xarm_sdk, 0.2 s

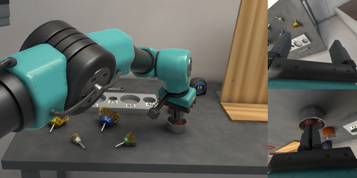R 925 -177 53, 38 1 -93, -3 100 0, 5. L 584 195 319, 0 0 -100, 0 100 0, 94. Camera 201 -496 485, 75 51 -42, 58 -81 7
right.set_servo_cartesian([924.7, -176.9, 53.2, 179.9, 22.3, -178.2])
right.set_gripper_position(46)
left.set_servo_cartesian([584.3, 194.9, 319.1, -180.0, 0.0, 180.0])
left.set_gripper_position(850)

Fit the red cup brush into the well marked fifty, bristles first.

right.set_servo_cartesian([924.7, -176.8, 74.2, 179.9, 22.3, -178.2])
right.set_gripper_position(4)
left.set_servo_cartesian([577.2, 210.1, 319.1, -180.0, 0.0, 180.0])
